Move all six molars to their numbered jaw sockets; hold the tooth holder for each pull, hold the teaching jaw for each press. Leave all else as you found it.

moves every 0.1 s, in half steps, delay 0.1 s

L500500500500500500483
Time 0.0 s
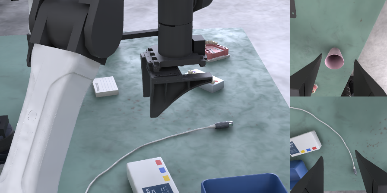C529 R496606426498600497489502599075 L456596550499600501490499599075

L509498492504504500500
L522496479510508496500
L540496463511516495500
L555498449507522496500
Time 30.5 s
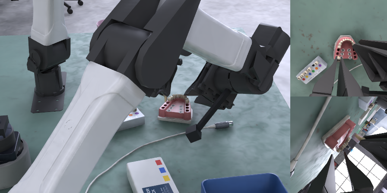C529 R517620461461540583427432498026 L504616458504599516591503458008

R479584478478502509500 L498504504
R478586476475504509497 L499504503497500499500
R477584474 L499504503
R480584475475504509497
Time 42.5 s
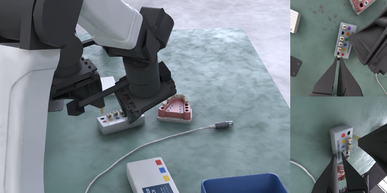C529 R485624446505581558454451574015 L473616449511599510547504412008

R485544465481500503500 L501486497497498499500
R491516482489500502500 L501486494
R500486496498500501500 L501486494
R515452498502498499500 L500488496
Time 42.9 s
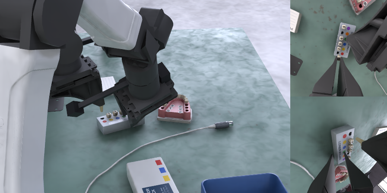C529 R485624446505581558454450574026 L473615449511599510548503412008

R525424487503496498497 L500488496498500501500
R508428445507498496496 L501488497
R481454399507498496500
R457486371500498500500 L501492497
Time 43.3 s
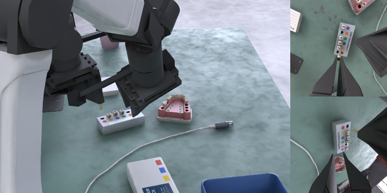C529 R487615439505581559453450573022 L473614449510599510548504412008

R453504376
R458506396496500505500
R466504413 L503494498497498499500
R477500437 L521494499497484499500
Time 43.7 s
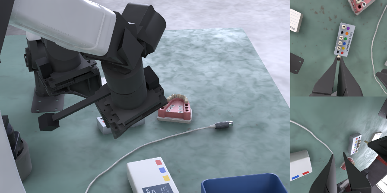C529 R479614418504581558453450573022 L473613449510599510548504412008

R481500448 L543494501500468500500
R483500461 L571496507502448499500
R485502469 L591496514502434499500
R490502476 L606494518503424498500
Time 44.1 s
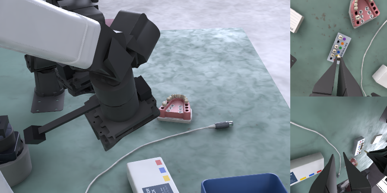C529 R476613409504581558453450573022 L482613450508599513568504427008

R493502481 L615494517503418498500
R494502487 L612496517503418498500
L605498517503424498500
R498502497 L587500514503438501500
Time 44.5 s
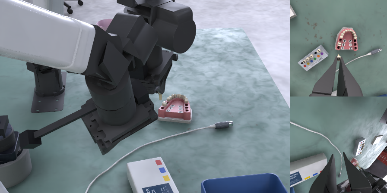C529 R476613407504581558453451573022 L504611453502599517596503472008

R502500503 L566504511503454501500
R504498510 L539506509503472501500
R508496516501500497500 L517508504501488502500
R516494530498492482500 L504508502
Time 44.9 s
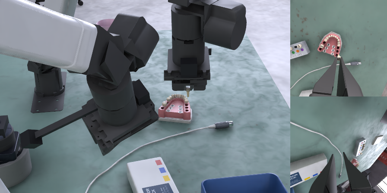C529 R476614408504582557453451573022 L515612455498598518600502499008

R526494545493484462500 L502508499
R535496568487474442500 L500510500501498502500
R543496584483470428500 L499512503
R554498605477466418500 L499512503
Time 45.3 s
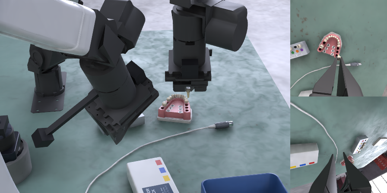C529 R480614415517582554437466570022 L515612455498598518600502500008

R563500619473466415500 L498514501
R569502636469468418500 L498514501
R570504645469472425500 L498516504
R569512648472480440500 L497516502
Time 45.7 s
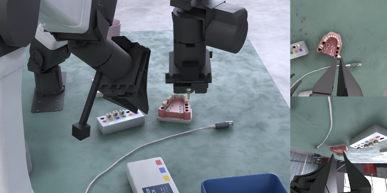C529 R494614440554570547419526553022 L515613455498598518600502500008

R566520638475486457500 L497516502
R545520594482492476500
R515516538489496490500
R500510504493498497500
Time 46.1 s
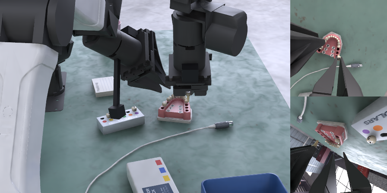C529 R505616463567560544425552542022 L515614455498598518600502500008

L498510501
hold
R499506503
R501518497496498498500 L497508499
R505530492 L497508499499498503500
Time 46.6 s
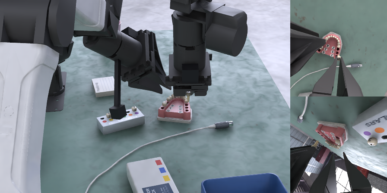C529 R505616462567560543426553541022 L515614455498598518600502500008

R502542492 L497512499500498504500
R500544493494498499500 L494514499500498504500
R502540496 L497514502
R500538493494500502497 L496514500500498504500
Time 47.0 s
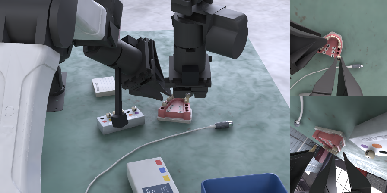C529 R505621462567560544426554540022 L515615455496598518600504500008

R495562470483500506496 L496516500
R490586450471498511500 L496514500
R489592445468498513497 L497512502
L497512502
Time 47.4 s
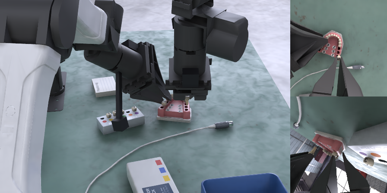C529 R505622462567560543426554540017 L515616454496598518600504500008

L497512502
R490590443 L497512502
hold
hold
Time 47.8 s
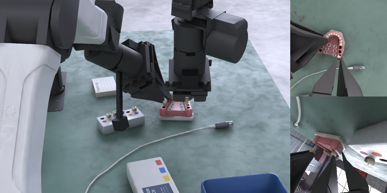C529 R506622462567560543426554540017 L514617454496598518600504500008

hold
L500500504497490499500
L503494508495484496500
L504494510496482493500
L504494510497486495500
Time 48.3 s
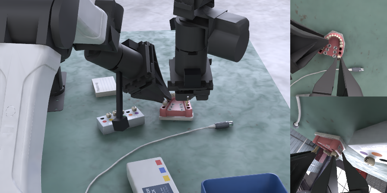C529 R506622462567560543426554540017 L515617456495598517600504507008

hold
L500492504498494497500
hold
hold
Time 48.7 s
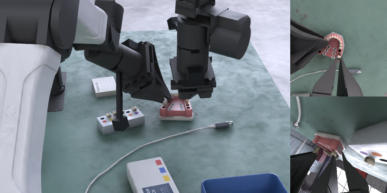C529 R506622462567560543426554540017 L515617456496599516599502511008

L501496502499500498500
L502496503
L502504506
L500510504502500499500
L499514503
L499516503501500502500
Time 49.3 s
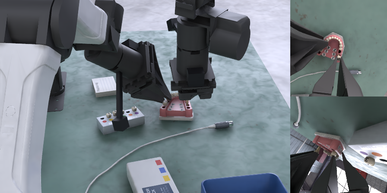C529 R506622462567560543426554540017 L515618457496599516599502511008

hold
L497512502
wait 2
L500514500501498502500
L502518496499498503500
L500528496499496506500
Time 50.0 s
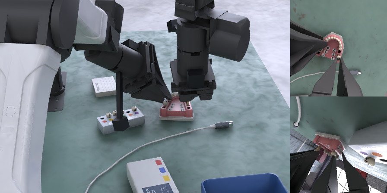C529 R506622462567560543426554540017 L515619457497599516599501512008

L496540490498498508500
L494552487495498510500
L494560483490496511500
L493562481
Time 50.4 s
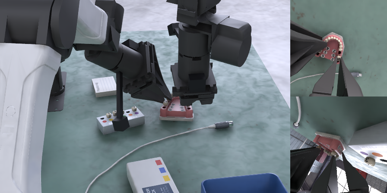C529 R506622462567560543426554540017 L515621456495599517599503512008

L493552481
L495530492494498506500
L498506501498500501500
L498496504502500499500
L498490504502500499500
L499490506
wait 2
R491562459478500509507 L498494501500500500510
R496534474485500507500 L500496500500500500507
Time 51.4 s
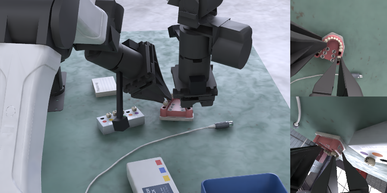C529 R506622462567560543426554540017 L515621457495598517599503512008

R497508488492500503500 L502488499499500498500
R497482499500500500500 L504476500498500497500
R495452508506500498500 L506454498
R486428504512500500505 L503434498498498497503
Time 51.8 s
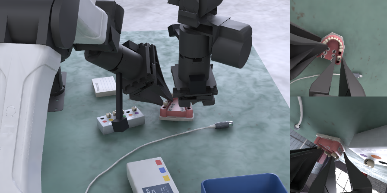C529 R505622461567561543426554539024 L515620457495598517599503512015

R469432473519502504500 L492438495497486495500
R451452437524502511500 L481456496497470495500
R447480415523502518500 L473478498498454494500
R453494421527502523500 L466490495497442492500
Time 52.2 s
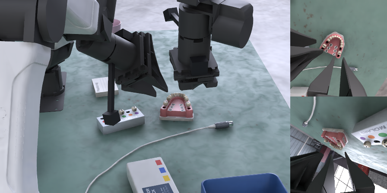C529 R500614455566559547425548545029 L513612457494599516598502522018

R456500433530502529500 L462494496497428488500
R456500445533502534500 L457496496497418488500
R460496452535504537500 L457500496495410489500
R465494456538504538500 L456504497495406489500
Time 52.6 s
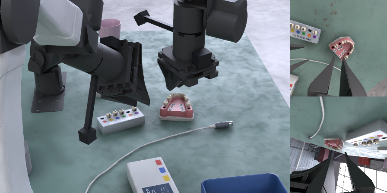C529 R492613442555560557419525553029 L507611455494599513578497563018

R466494460538504538500 L455508495496402490500
R469496465535502537500 L456508494496406490500
R471498473535502537500 L456508494496408490500
R476502480531502535500 L457508496496412493500
